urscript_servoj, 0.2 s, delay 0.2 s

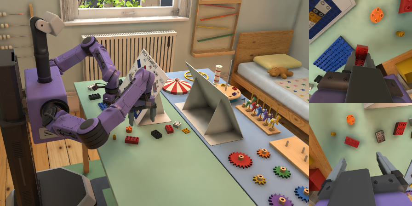R joints 136 68 69 109 -19 -132 -4, 432 -313 131, 0 0 -100, 100 6 0, 94. L joints 121 2 83 96 -30 -98 74, 348 -106 62, 1 0 -100, -72 -69 0, 30. Torso joints 480. Base. Camera 6 -1394 889, 35 79 -50, 93 -37 6
servoj([2.3673, 1.1819, 1.1966, 1.9065, -0.3332, -2.3008, -0.0742]) # right
rq_move(0) # right
servoj([2.1167, 0.0376, 1.4441, 1.6788, -0.5177, -1.7092, 1.2844]) # left
rq_move(172) # left
set_torso([0.480])
set_base([0.000, 0.000, 0.0000])

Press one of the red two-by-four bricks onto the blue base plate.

servoj([2.3683, 1.1808, 1.1962, 1.9055, -0.3316, -2.3023, -0.0732]) # right
servoj([2.0185, 0.2000, 1.5038, 1.7834, -0.5627, -1.8254, 0.9641]) # left
rq_move(255) # left
set_base([0.000, 0.000, -0.0004])
